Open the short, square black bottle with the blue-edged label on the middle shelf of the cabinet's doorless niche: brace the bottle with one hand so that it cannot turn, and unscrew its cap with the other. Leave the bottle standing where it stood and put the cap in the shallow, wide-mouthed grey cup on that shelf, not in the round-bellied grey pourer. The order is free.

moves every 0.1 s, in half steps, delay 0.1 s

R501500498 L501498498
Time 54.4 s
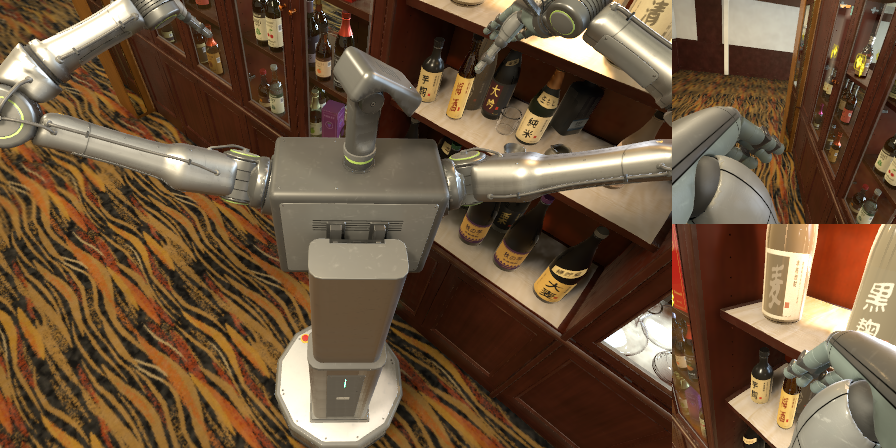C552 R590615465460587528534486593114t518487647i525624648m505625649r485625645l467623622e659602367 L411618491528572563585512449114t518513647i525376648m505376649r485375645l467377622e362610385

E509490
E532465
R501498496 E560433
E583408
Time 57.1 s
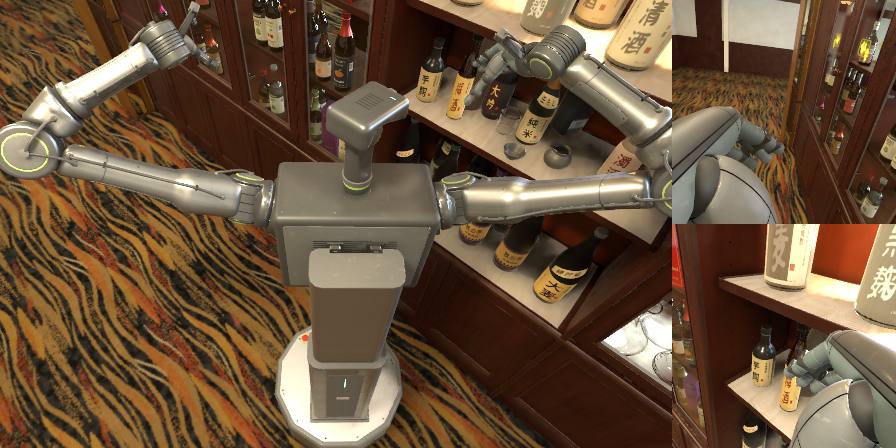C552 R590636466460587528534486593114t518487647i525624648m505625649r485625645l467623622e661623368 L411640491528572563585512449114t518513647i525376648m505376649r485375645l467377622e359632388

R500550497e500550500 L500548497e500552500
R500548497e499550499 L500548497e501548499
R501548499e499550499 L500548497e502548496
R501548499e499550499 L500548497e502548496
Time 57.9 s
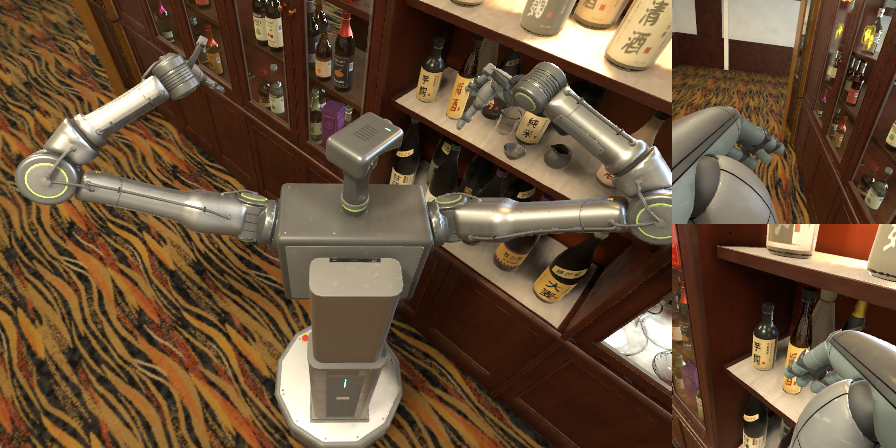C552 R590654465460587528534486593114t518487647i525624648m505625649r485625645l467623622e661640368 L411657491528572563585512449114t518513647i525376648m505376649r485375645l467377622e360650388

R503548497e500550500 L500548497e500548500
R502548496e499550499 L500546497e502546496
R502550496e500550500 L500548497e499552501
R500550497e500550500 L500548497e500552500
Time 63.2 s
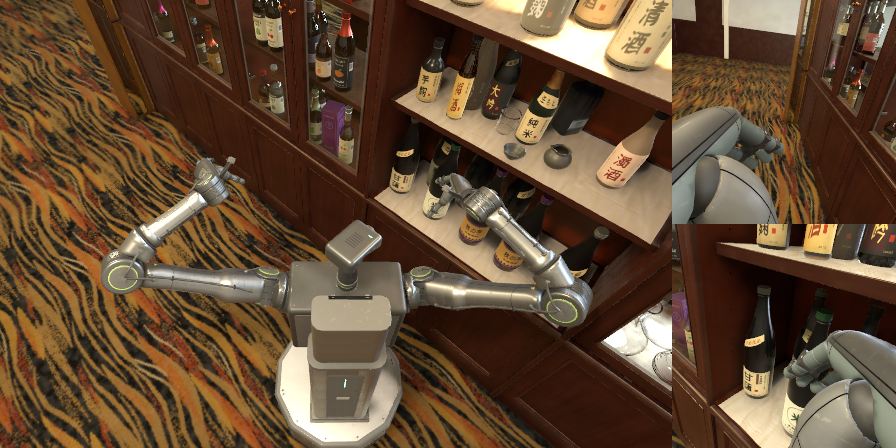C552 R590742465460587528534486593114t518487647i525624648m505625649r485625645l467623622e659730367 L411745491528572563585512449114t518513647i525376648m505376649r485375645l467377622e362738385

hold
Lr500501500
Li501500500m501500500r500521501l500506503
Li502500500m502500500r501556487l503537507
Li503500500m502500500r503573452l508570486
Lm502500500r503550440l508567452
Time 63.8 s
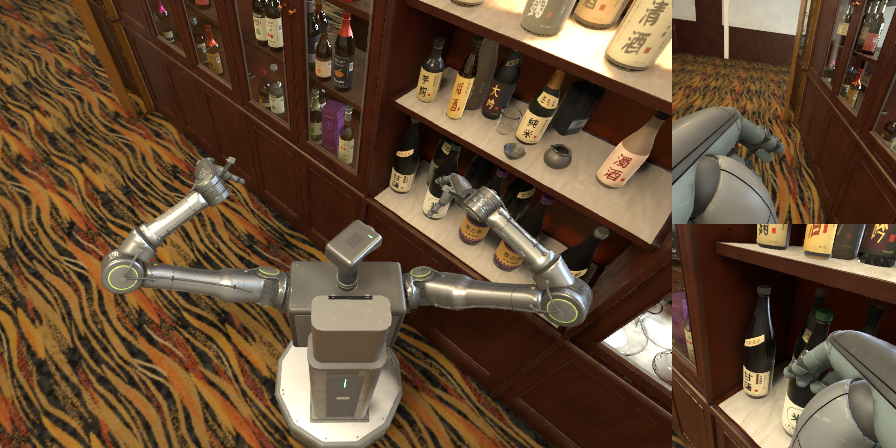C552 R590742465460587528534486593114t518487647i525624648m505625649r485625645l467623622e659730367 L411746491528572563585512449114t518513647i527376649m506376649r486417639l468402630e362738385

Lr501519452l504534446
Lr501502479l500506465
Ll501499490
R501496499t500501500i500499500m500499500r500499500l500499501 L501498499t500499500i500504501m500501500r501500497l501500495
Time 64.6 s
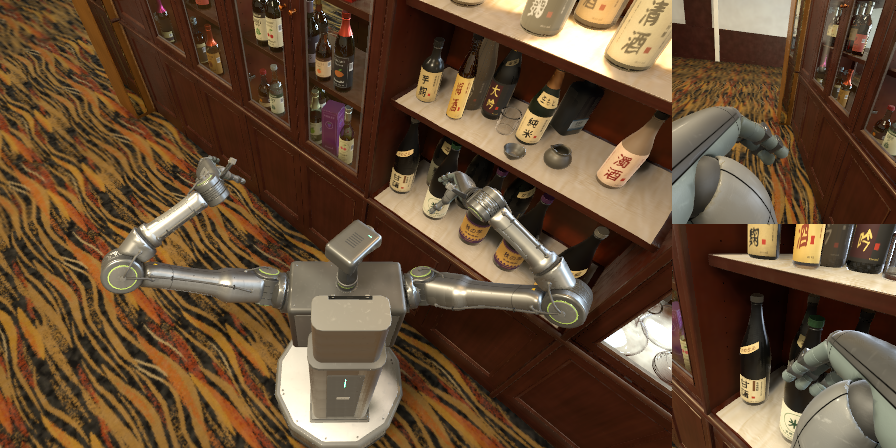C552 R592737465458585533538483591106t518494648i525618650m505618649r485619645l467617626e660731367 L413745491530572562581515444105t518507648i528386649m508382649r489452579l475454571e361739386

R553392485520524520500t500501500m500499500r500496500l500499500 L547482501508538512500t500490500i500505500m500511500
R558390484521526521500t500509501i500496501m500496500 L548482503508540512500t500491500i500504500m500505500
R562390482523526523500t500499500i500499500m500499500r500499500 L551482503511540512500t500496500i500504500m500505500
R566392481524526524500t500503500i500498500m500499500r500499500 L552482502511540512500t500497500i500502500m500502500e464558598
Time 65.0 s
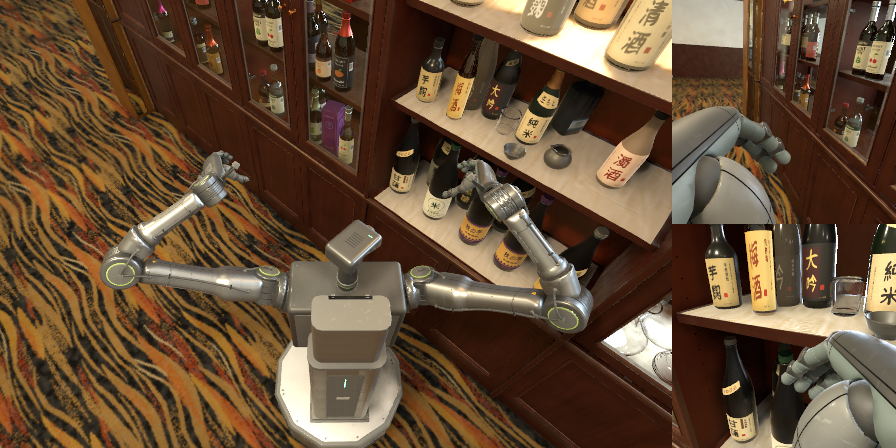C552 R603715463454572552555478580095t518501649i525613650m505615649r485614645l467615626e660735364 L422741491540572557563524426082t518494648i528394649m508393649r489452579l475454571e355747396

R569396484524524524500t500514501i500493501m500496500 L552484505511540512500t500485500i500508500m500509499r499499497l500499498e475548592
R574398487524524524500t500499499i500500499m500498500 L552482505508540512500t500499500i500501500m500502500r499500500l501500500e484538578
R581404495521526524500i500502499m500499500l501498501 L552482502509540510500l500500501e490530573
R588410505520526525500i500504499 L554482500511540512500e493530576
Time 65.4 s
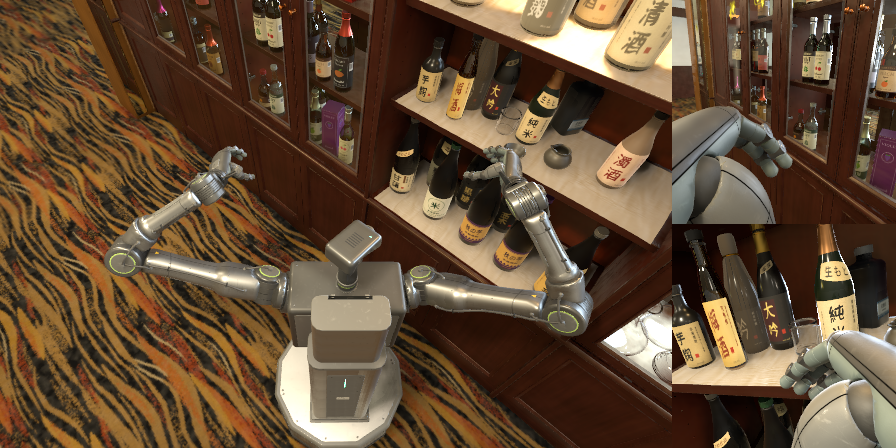C552 R614699462453559566568476570089t518505649i525610650m505612649r485614645l467615626e661736363 L430739492546572551544532416071t518487648i528398649m507398649r488452578l475453570e352754408

R592422520517526525500 L552484502511540512500e497530581
R599432533515526526500t500499500l500501500 L552484502511538512500e501528585
R602442543514526525500 L554484503511538512500
R606448547514524525500 L554484500512540511500
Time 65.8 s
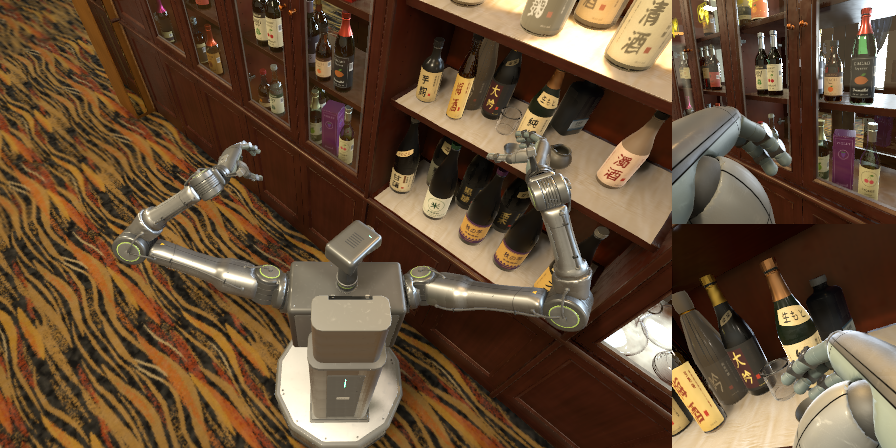C552 R633683467457543579582483554097t518498648i525613649m505613649r485614645l467614627e662734367 L441736492553573543517541410077t518492648i528397649m508397649r488452579l474453571e351760426

R608454549513524526500 L554484500512540511500
R606460547513524526500 L552484499512540511500
R608466546513524523500 L552484499512538511500
R608474549510524520500 L552486499512538511500
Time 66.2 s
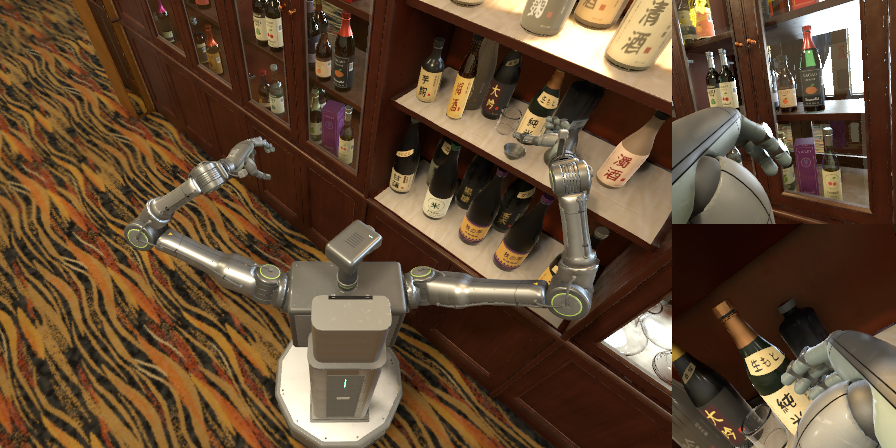C552 R649676475461532586590492543097t518498648i525613649m505613649r485614645l467614627e664733373 L450734492556574536495547412077t518492648i528397649m508397649r488452579l474453571e353763438

R610480549509524516500 L552486499512538511500
R610486549509526513500 L551486497514538509500
R602492546507524507500 L548486497514536509500
R591496542504522504500 L546488497512534508500
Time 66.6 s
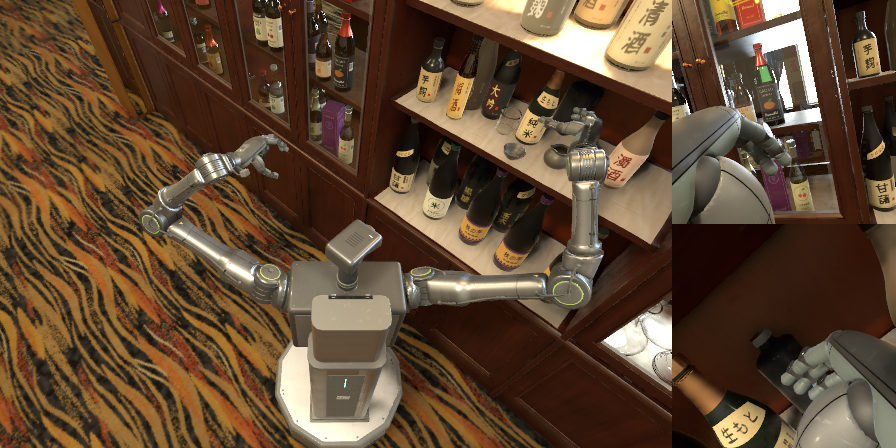C552 R669672484471524592595499530097t518498648i525613649m505613649r485614645l467614627e667733380 L459732492559576529472552419077t518492648i528397649m508397649r488452579l474453571e359766454

R572498535503520503500 L537490497511530506500
R555502529501516501500 L531492496508524506500
R532500517 L519494497505516503500
hold
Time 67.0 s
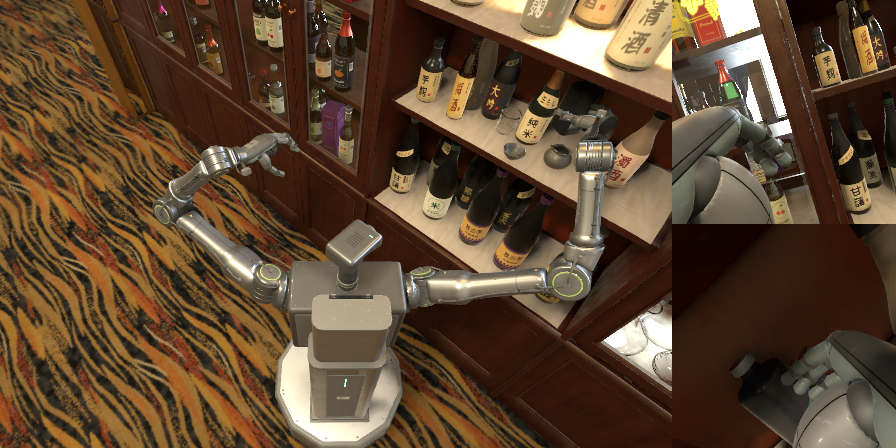C552 R682672491480523595598501520097t518498648i525613649m505613649r485614645l467614627e667731385 L466730491560577523457555429077t518492648i528397649m508397649r488452579l474453571e365768466

R503498500
R497498497501502499500
hold
hold
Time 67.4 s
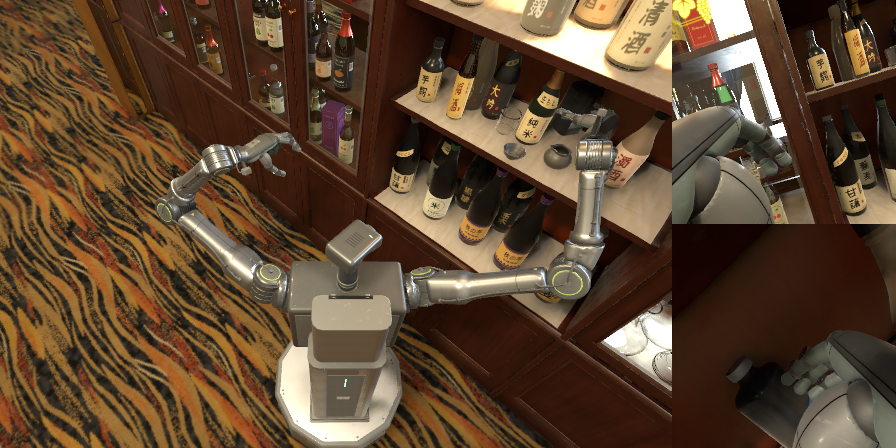C552 R684672491481522596598500519097t518498648i525613649m505613649r485614645l467614627e667731385 L467730491560577522455556430077t518492648i528397649m508397649r488452579l474453571e367769468

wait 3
R498496494
R496494493 L498498494
hold
R496496496
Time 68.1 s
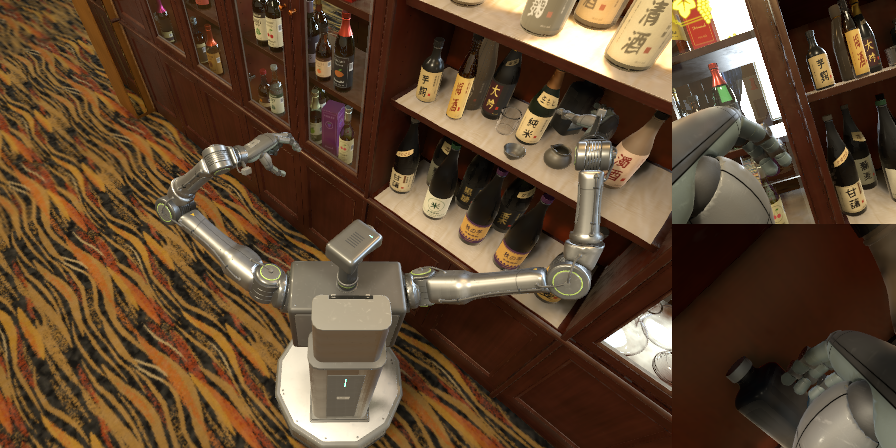C552 R683672491482522596598500519097t518498648i525613649m505613649r485614645l467614627e667731385 L467730491560577522455555430077t518492648i528397649m508397649r488452579l474453571e366769468

hold
hold
hold
R516502509500504500500
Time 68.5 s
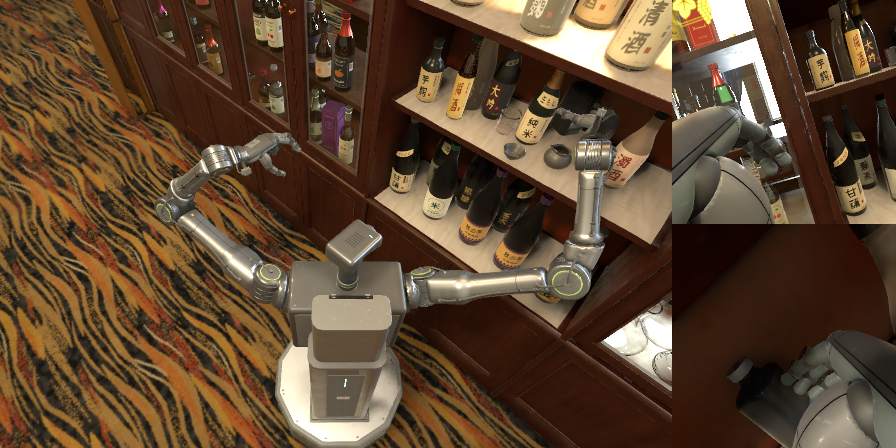C552 R683672491482522596598500519097t518498648i525613649m505613649r485614645l467614627e667731385 L466730491560577522455556430077t518492648i528397649m508397649r488452579l474453571e366769468

R535506525500508500500
R551512543500512500500
R555520553500514500500
R556526557500514500500
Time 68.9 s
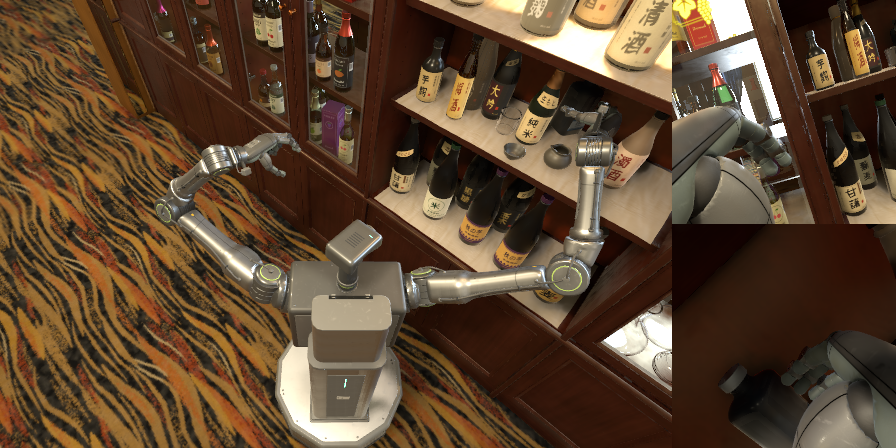C552 R691674498487523597599500513097t518498648i525613649m505613649r485614645l467614627e667730389 L466730491560577522455556430077t518492648i528397649m508397649r488452579l474453571e366769468

R555530559500514500500
R550530557500512500500 L497498497
R541532555501510499500
R523528550
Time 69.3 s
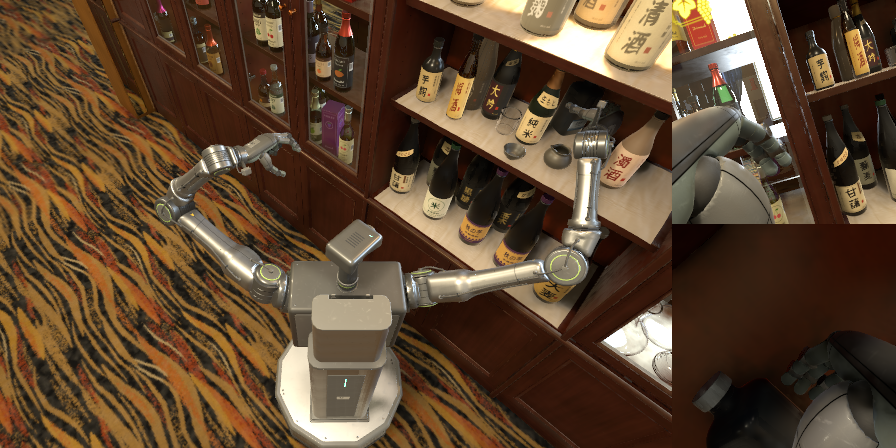C552 R701680509494523597600500506097t518498648i525613649m505613649r485614645l467614627e667729395 L466730491560577522455556430077t518492648i528397649m508397649r488452579l474453571e366769468

R507526544
R495518534500502500500
R492512524
R492504512
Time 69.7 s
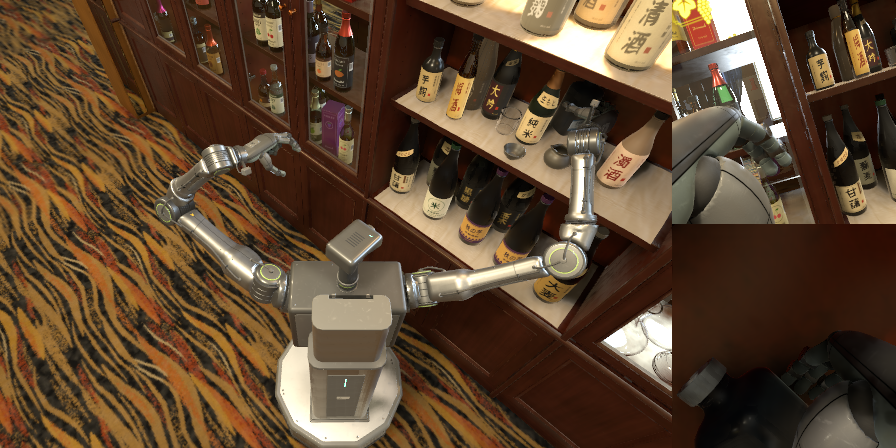C552 R702684515495523597600500505097t518498648i525613649m505613649r485614645l467614627e668729397 L466730491560577522455555430077t518492648i528397649m508397649r488452579l474453571e366769468

hold
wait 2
Rt500502500i500498500m500498500r500498500l500499501
Rt500506500i500494500m500495500r500495500l500496502
Rt500509500i500491500m500492500r500492500l500493503
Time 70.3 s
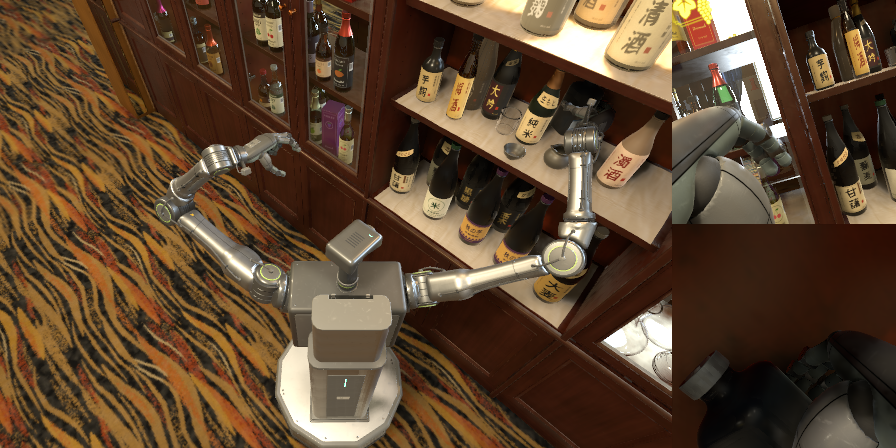C552 R701684517496523597600500504095t518499648i525612649m505612649r485613645l467613627e667727398 L466730491560577522455556430077t518492648i528397649m508397649r488452579l474453571e366768468

Rt500510500i500490500m500490500r500490500l500492502
Rt500511500i500490500m500489500r500489500l500491501
Rt500501500i500499500m499500500r500494500l500496500
Rt501518499i500492500m500497499r500498500l500499499
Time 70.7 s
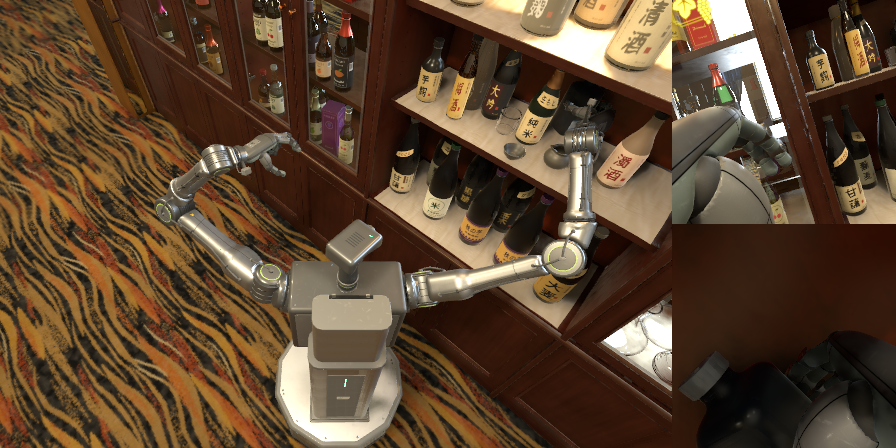C552 R702684517496523597600500504079t518506648i525602649m505603649r485603645l468601630e667727398 L467730491560577522455555430077t518492648i528397649m508397649r488452579l474453571e366769468

R495498497t502537496i500484500m500493499r500497500
Rt503550490i499476498m501487498r500494500
Rt503547490i499475497
R499498499t503548489i499472496m500484498l500497500
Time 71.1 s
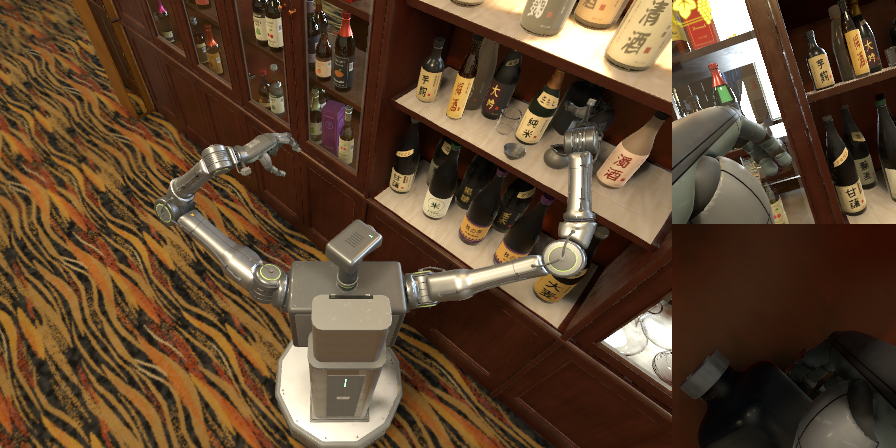C552 R701684517496523597600500505076t518510648i525603649m505604649r485604645l468602630e667728398 L466730491560577522455556430077t518492648i528397649m508397649r488452579l474453571e366769468

R497498500
R496498501501500501500
hold
R496498501
hold
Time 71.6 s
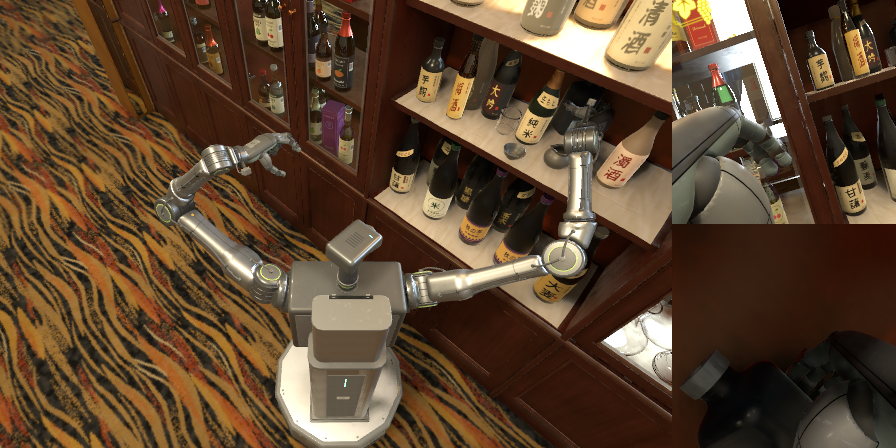C552 R701684517495523597600500505075t518510648i525602649m504604649r485604645l468599630e667727398 L467730491560577522455556430077t518492648i528397649m508397649r488452579l474453571e366769468

hold
Rt503546490i500474497m501485498
Rt503545490m501486498
Rt502544491i499475497
Rt502543491
R495492494i499476497r501494500
R491490490500504500500t502544491i499475497
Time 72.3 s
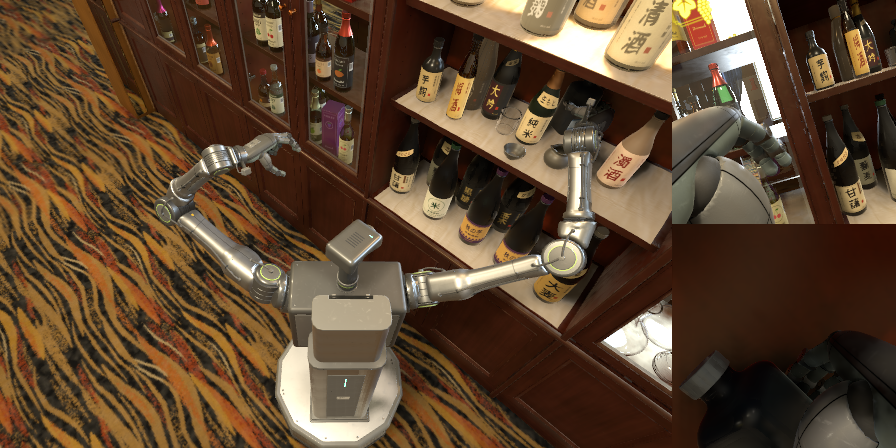C552 R701684517496523597600500505075t518510648i525602649m505604649r485604645l468599630e666727398 L466730491560577522455555430077t518492648i528397649m508397649r488452579l474453571e366769468

R485488484500510500500t503545490i500474497r501493500
R481488479501516499500
R480490478503520500500
R481492479503520500500
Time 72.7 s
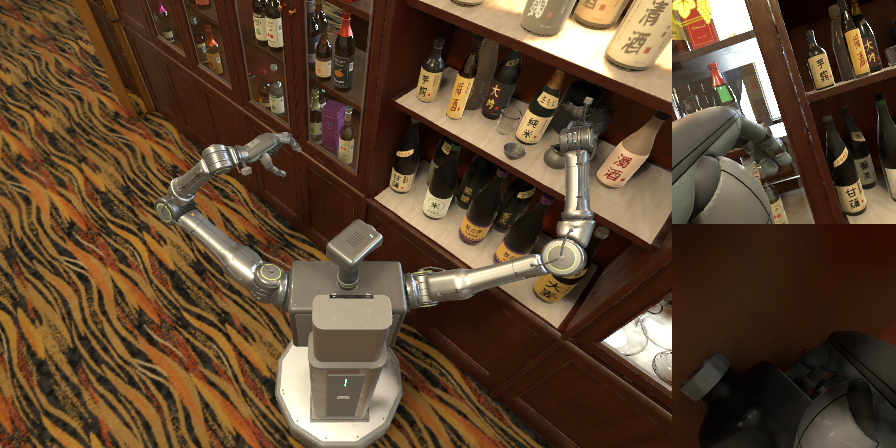C552 R700684516500523597600500500075t517510648i525602649m505604649r485604645l468599630e665725397 L467730491560577522455555430077t518492648i528397649m508397649r488452579l474453571e366769468

R484492482501520499500
R485494486501518499500
R488496489501514499500
R491500492500510500500
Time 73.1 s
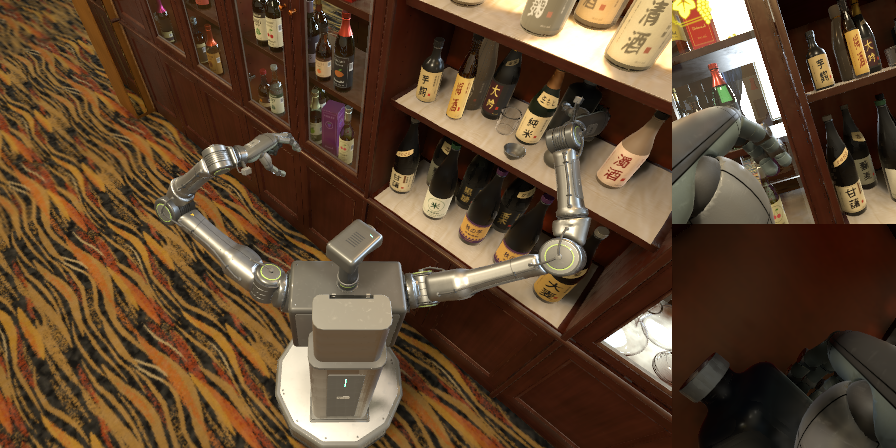C552 R698684513514522597599500486075t516510648i525602649m505604649r485605645l468599630e661722395 L467730491560577522455555430077t518492648i528397649m508397649r488452579l474453571e366768468

R493500493500506500500t506544491i499475497
L497500497
hold
Rt504542491i499476497r500494500
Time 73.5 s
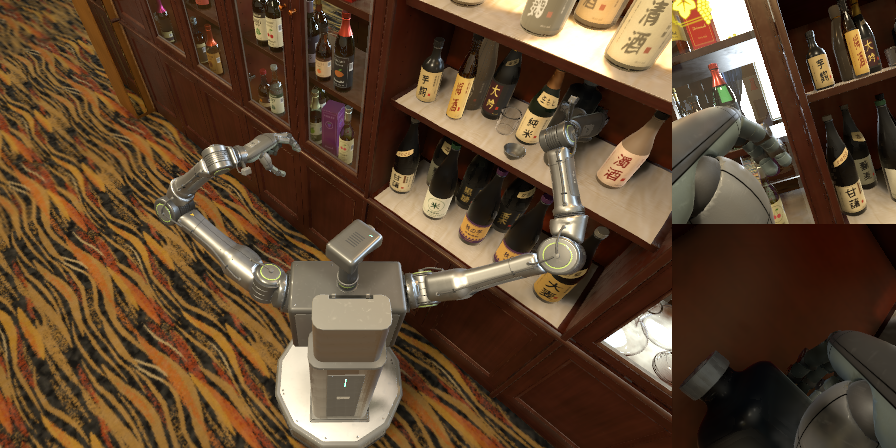C552 R698684513517522596598500482075t518510648i525602649m505604649r485604645l468599630e660721395 L466730491560577522455555430077t518492648i528397649m508397649r488452579l474453571e366768468

hold
Rt503534495i500481499m500490499r500495500
Rt501512500i500494500m500496500r500498500
Rt500499500i500501500m500501500r501500500
Rr500501500l500501500
Ri500501500m500501500r500501500l500502500
Rt501500500m500501500r500501500l500502500
Rt500498500i500502500m500503500r500503500l500503500
Rt500493500i500506500m500507500r500508500l500508499
Rt500491500i500511500m500509500r500510500l500511498
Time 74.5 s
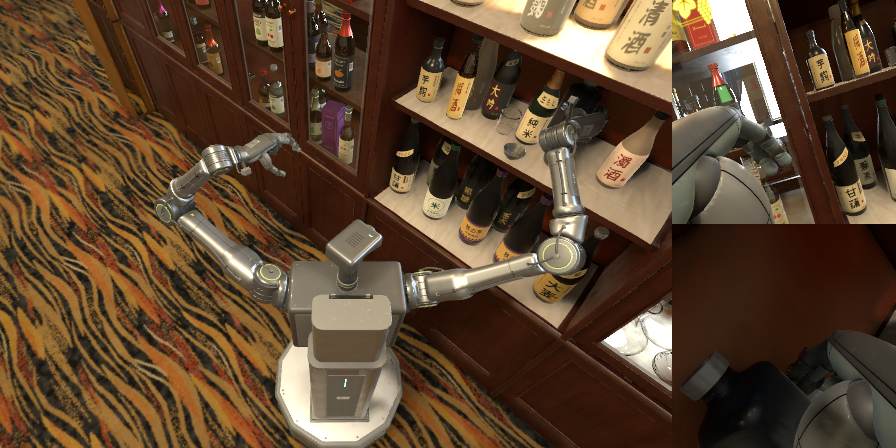C552 R697684513517522596598500482081t518507648i525605649m505607649r485607645l467602630e661721395 L466730491560577522455556430077t518492648i528397649m508397649r488452579l474453571e366769468

Ri500509500m500508500r500508500l500509497
Rt500497500i500503500m500503500r500503500
Ri500498500m500499500r500499500
Rt500501500i500497500r500498500
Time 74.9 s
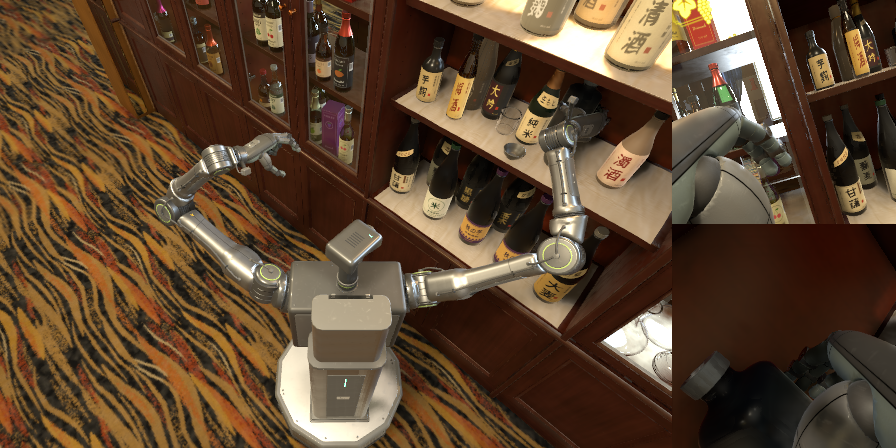C552 R697684513517522596598500482098t518498648i525614649m505615649r485616645l468609629e660721395 L466730491560577522455556430077t518492648i528397649m508397649r488452579l474453571e366769468

Ri500498500m500497500r500497500
hold
Rm500498500r500498500
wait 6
R499498499
R501498504500492500500
R502498511501482499500
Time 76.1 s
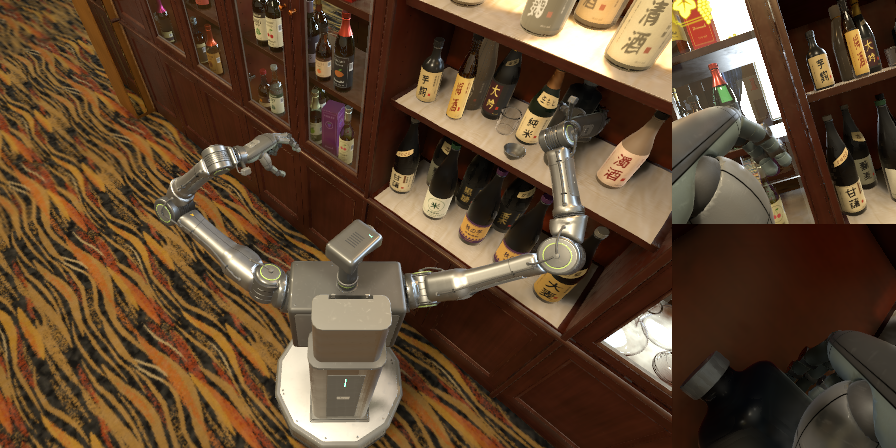C552 R697684513516522596599500484095t518499648i525612649m505612649r485613645l468609629e661721395 L466730491560577522455556430077t518492648i528397649m508397649r488452579l474453571e366769468

R506498516503476500500
R506498519503474500500
R505500517503476500500
R502498514501478499500
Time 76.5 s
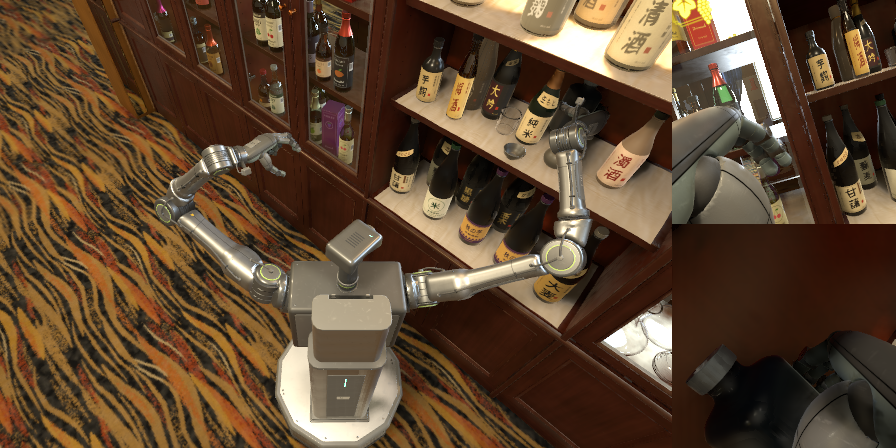C552 R698684516503521598600501497095t518499648i525612649m505612649r485613645l468609629e664724396 L466730491560577522455556430077t518492648i528397649m508397649r488452579l474453571e366769468

R501498507501486499500
hold
hold
hold
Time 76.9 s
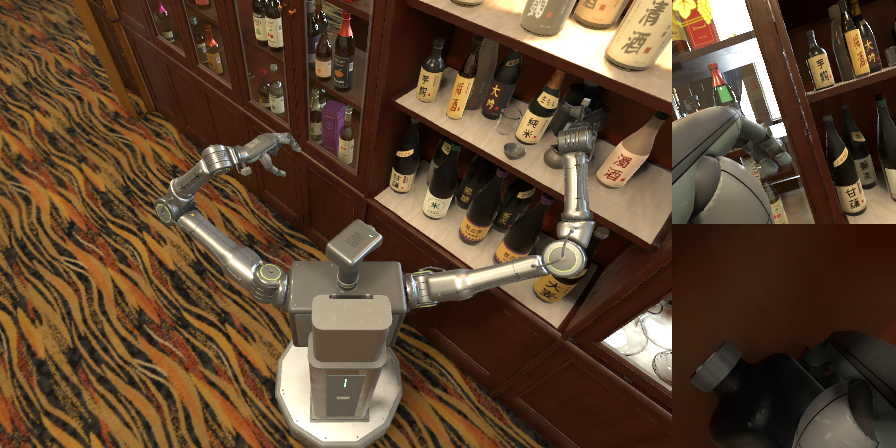C552 R698684518496521598600500505095t518499648i525612649m505612649r485613645l468609629e666727397 L466730491560577522455556430077t518492648i528397649m508397649r488452579l474453571e366769468

hold
R497498497t500501500i500499500m500498500r500498500l499497501
Rt500505500i500495500m500495500r500495500l499494501
R496496496t500508500i500492500m500492500r500492500l499492501
R496496496501498501500t500510500i500490500m500490500r500490500l499502499
Rt500511500i500490500m500489500r500489500
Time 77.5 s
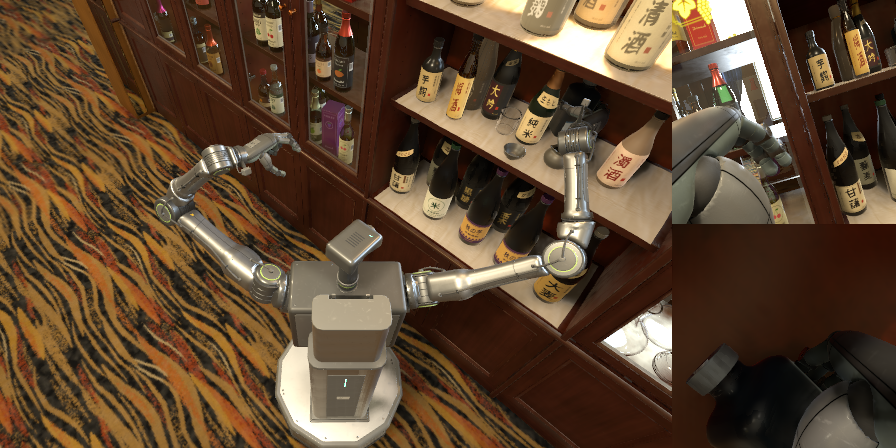C552 R698684518496521598600500504086t518504648i525607649m505607649r485608645l468601631e667727397 L467730491560577522455555430077t518492648i528397649m508397649r488452579l474453571e366769468

Rt500498500i500489500m500489500r500489500l499507498
Rt501500500i500501500m500500499r500499500
Rt501519499i500494500m500497499r500499500l499504499
Rt503541496i500487499m500495499r500497500l500501500
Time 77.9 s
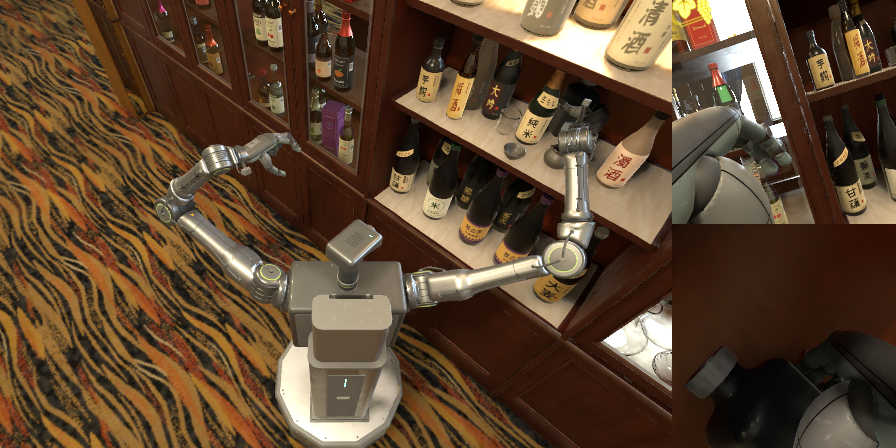C552 R698684518495520598600500505078t518503648i525598649m505598649r485598645l468604630e667728397 L467730491560577522455555430077t518492648i528397649m508397649r488452579l474453571e366769468

Rt504551490i499476497m500489498r500495500
Rm500487498
Rt504549489i499473496m501485497l500499500
Rr501493499
hold
